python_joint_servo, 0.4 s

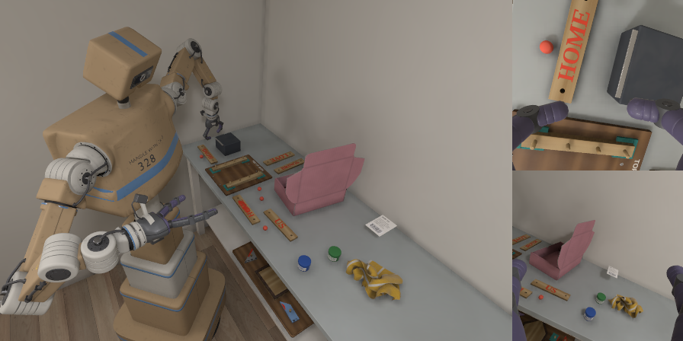R joints 7 55 33 128 -59 26 152, 370 -261 486, 51 86 -7, 83 -46 33, 126, tips 0 -74 146, 0 74 147. L joints 26 117 -80 130 -44 -23 -10, 59 590 152, -9 27 -96, 41 89 21, 49, tips 0 33 131, 0 -32 131. Torso joints 599. Base. Camera 655 -760 1030, -20 77 -61, 96 27 3
right.servo_j([0.119, 0.964, 0.582, 2.233, -1.033, 0.461, 2.645])
right.gripper.move(0.126)
right.move_thumb(0.000, -0.074, 0.146)
right.move_index(0.000, 0.074, 0.147)
left.servo_j([0.459, 2.044, -1.395, 2.270, -0.765, -0.393, -0.174])
left.gripper.move(0.049)
left.move_thumb(0.000, 0.033, 0.131)
left.move_index(0.000, -0.032, 0.131)
torso.move(0.599)
base.move(0.000, 0.000, 0.000)

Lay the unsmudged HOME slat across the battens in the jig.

right.servo_j([0.116, 0.963, 0.586, 2.235, -1.034, 0.462, 2.646])
left.servo_j([0.345, 1.684, -1.187, 2.161, -1.187, -0.469, -0.209])
left.move_index(0.000, -0.033, 0.131)
